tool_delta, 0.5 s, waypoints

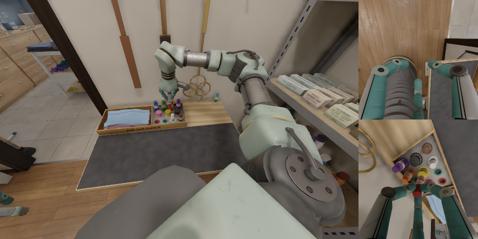R -52 384 528, -4 97 24, -80 12 -59, 14, tips 0 -15 146, 12 7 146, -15 8 146. L -457 401 41, -11 98 14, -58 -18 79, 48, tips 0 32 147, 27 -16 147, -28 -16 147. Base. Head -36 46. Camera 546, 0 72 69, 100 0 0

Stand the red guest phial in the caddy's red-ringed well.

R497571508499502500487t500509496i492495495m510491494 L500500500500500500501t500500500i500500500m501501500 B500500500
